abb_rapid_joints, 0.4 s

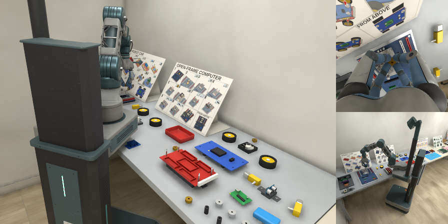R joints -26 9 30 96 1 55 -148, 603 195 104, -1 -1 -100, -96 27 1, 15, tips 0 -16 157, 17 0 156, 0 18 156, -17 0 156. Torso joints 584. Base. Camera -762 -521 558, 88 27 -39, 32 -95 5
MoveAbsJ [-26.3,9.0,30.0,95.9,0.6,54.6,-147.8], vmax, fine, tool0;
g_MoveTo 15.0;
Set_thumb [0.0,-16.0,156.5];
Set_index [17.0,0.0,156.4];
Set_middle [0.0,18.1,156.5];
Set_ring [-17.1,0.0,156.2];
Set_torso [584.1];
Set_base [0.0,0.0,0.0];

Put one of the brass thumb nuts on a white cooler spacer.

MoveAbsJ [-26.4,5.4,41.9,78.1,0.4,60.1,-147.6], vmax, fine, tool0;
g_MoveTo 0.2;
Set_thumb [0.0,-1.6,149.1];
Set_index [-7.0,3.0,141.4];
Set_middle [0.0,-8.1,140.1];
Set_ring [6.7,3.0,141.4];
Set_base [0.2,0.0,0.0];
